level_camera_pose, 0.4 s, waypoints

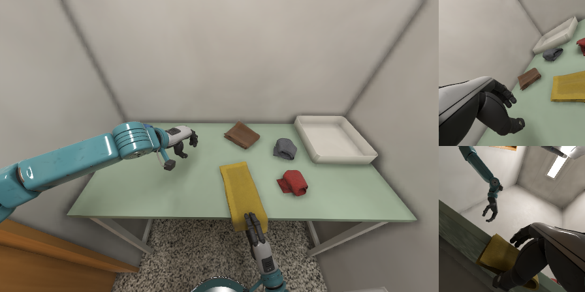R 101 586 183, -27 24 93, -7 -97 23, 76, tips 15 1 124, 21 92 125, 4 92 125. L -107 410 379, 13 97 22, -48 26 -84, 35, tips 15 -22 124, 21 -72 125, 4 -72 125. Base. Head -5 46. Camera 1366, 0 72 69, 100 0 0
R525646296473524593493403523076t500500500i500500500m500500500 L473602345513597522452526416035t500500500i500500500m500500500 B500500500 E500500

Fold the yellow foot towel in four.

R524646302473521594493402520076i500500499
